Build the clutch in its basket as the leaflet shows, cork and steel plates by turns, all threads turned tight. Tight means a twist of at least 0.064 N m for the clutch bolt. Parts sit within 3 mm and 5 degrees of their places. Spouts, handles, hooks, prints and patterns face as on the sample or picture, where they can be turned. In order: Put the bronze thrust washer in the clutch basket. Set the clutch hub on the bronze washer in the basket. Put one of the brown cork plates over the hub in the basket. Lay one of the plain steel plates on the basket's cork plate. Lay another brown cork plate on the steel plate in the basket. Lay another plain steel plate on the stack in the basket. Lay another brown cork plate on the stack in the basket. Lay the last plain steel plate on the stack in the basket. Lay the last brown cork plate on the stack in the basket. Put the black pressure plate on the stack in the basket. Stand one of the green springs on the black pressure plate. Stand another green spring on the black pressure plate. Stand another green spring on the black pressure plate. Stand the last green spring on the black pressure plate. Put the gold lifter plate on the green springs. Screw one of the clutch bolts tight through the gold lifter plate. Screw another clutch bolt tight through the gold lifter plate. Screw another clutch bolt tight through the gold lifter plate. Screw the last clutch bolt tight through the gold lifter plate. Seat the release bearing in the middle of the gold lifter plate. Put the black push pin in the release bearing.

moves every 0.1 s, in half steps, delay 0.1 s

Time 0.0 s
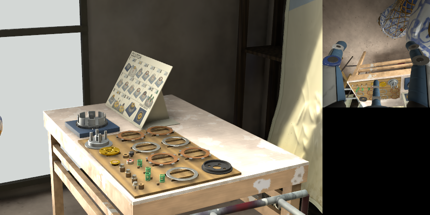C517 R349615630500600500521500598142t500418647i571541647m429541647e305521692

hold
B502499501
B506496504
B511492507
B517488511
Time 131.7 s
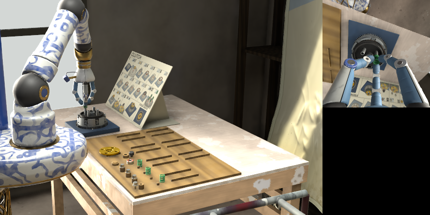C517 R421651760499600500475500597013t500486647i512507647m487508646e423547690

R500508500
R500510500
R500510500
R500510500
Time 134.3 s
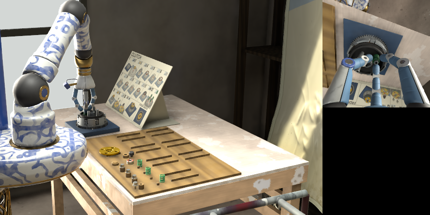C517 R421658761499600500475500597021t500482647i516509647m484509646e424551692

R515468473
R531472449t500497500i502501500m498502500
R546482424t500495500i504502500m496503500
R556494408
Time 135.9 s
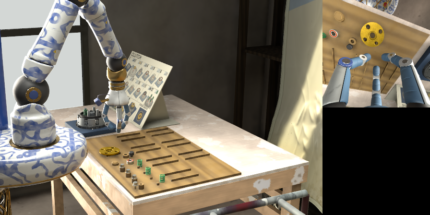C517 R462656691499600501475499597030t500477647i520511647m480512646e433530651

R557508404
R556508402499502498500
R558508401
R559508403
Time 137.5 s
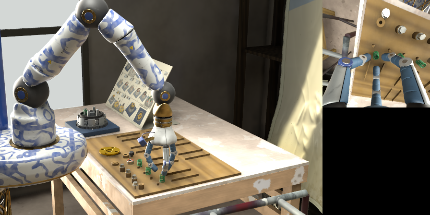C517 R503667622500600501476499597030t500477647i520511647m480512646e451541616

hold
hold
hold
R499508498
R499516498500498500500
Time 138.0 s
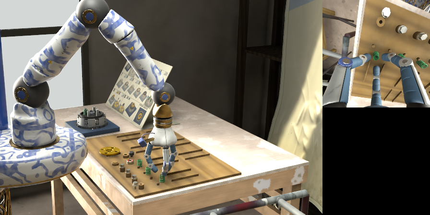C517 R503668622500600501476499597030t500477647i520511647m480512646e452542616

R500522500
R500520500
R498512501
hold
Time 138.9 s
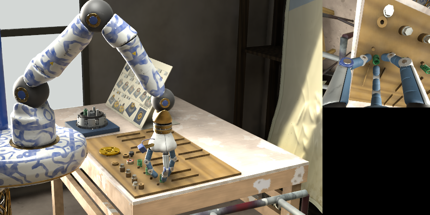C517 R503672622500600501475499597026t500480647i519511647m481511646e454544616

Rt500506500i496497500m504497500
Rt500506500i496497500m504497500
Rt500506500i495498500m504497500
Rt500502499i498499499m501499499
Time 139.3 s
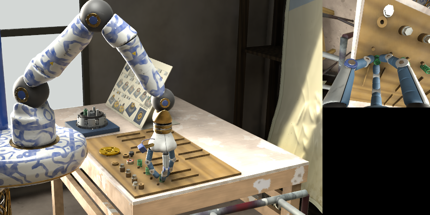C517 R503672622500600501475499597015t500487647i514508647m485509647e454544616

Rt500505497i494497497m506497497
Rt500506496i492495495m508495495
Ri493495496m508496496
hold
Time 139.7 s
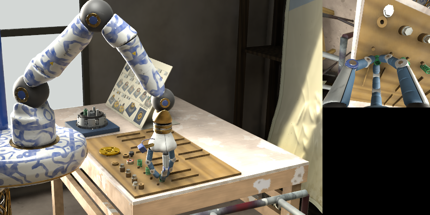C517 R503672622500600501475499597013t500488647i513508647m486508647e454544616

Rm507496497
hold
hold
R500486500
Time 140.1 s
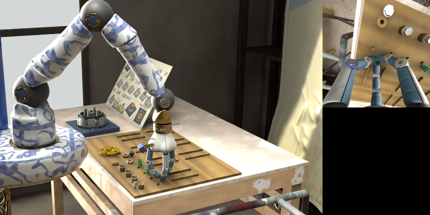C517 R503672622500600501475499597012t500488647i513507647m486508646e454544616

R499472502
R489462520500498500500
R477458542500496500500
R464466569500494500500
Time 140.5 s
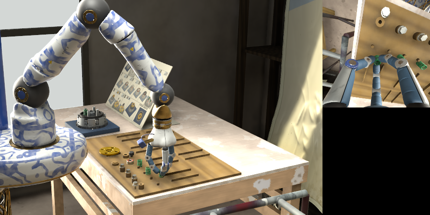C517 R502667624500600501474499597012t500488647i513507647m486508646e451541617

R454478589500490500500
R450486598500490500500
R449486601501490502500i492497496
R447486601501490502500
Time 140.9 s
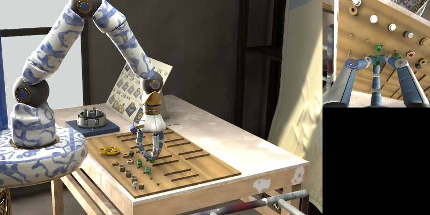C517 R493662641501600500469500595012t500488647i513507647m486508646e445535626

R448486599502488501500
R448486599502488501500
R449486601501490502500
R449486601500490500500
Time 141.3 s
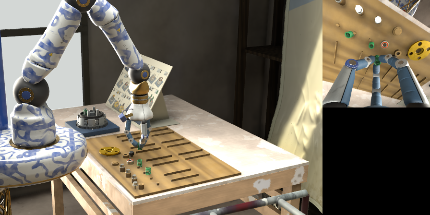C517 R482659663500600501461500592012t500488646i513508646m486508647e440531635

R449484601500490500500
R448484599502490501500
R449486601502490501500
R448486599501490502500
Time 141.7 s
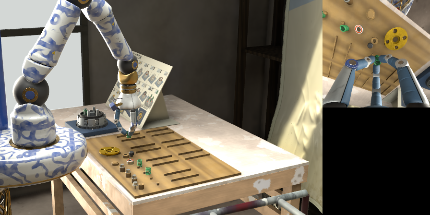C517 R471656684500600500454500589012t500488646i513508646m486508647e436530645

R449486601501488502500
R449486601502488499500
R448486599502490499500
R448484599501490502500
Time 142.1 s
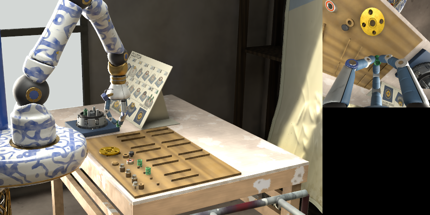C517 R460653706500600500447500585012t500488646i513508646m486508647e435532654

R451484600501490502500t500504498i493496496m508496496
R449486601502488499500
R447486601502486499500
R448488599502488501500
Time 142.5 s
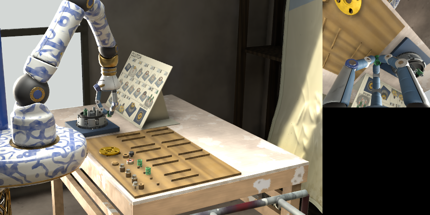C517 R449650727500600500441500581012t500488647i513508646m486508646e434536665

R448492599502492501500
R449496601502492499500
R448498599500490500500
R455502587500490500500
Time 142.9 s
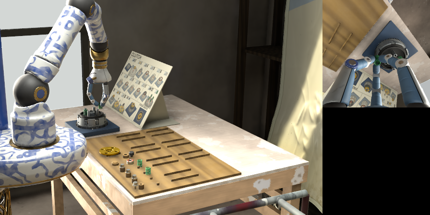C517 R438648749500600500435500576012t500488647i513507646m486508646e433543679

R464504569502492499500
R478514544
R489520520
R498514507
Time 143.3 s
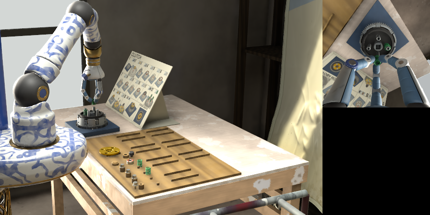C517 R431649764500600499431500572012t500488647i513507646m486508646e431552690

hold
R500500500
hold
hold
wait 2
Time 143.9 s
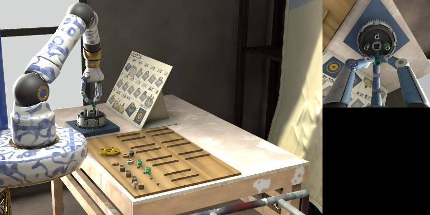C517 R430651765500600500431500572012t500488647i513507646m486508646e431553691

hold
R502500499502500499500
R502502499
R502506499i494496497
R500510500
R500512500
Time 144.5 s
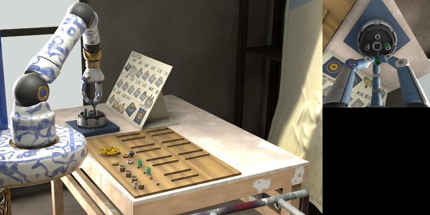C517 R431652765500600501431499572012t500488647i513507646m486508646e431553691

R500512500
R500510500
R500510500
R500510500
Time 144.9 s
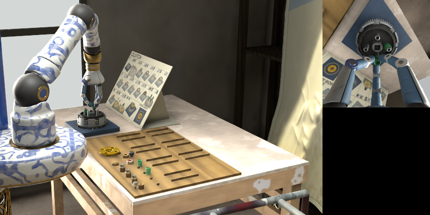C517 R430654765500600501431499572012t500488647i513507646m487508646e431554692

R500512500
R500512500
R499512498
R499510498
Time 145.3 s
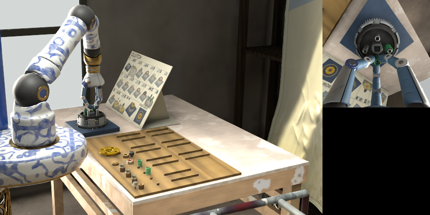C517 R430657765500600501431499572012t500488647i513507646m487508646e431555693

R500508500
hold
Rt500503499i496499499m504498498
Rt500501500i499500500m501500500
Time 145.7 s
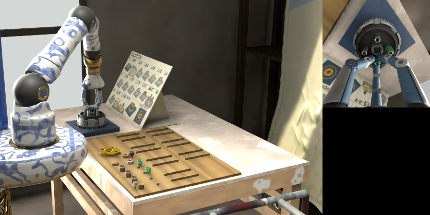C517 R430659765500600501431499572012t500488647i513507646m487508646e431556693

Rt500499500i501500500m499500500
Rt500498500i501500500m498501500
Rt500497499i502501499
Rm498501500
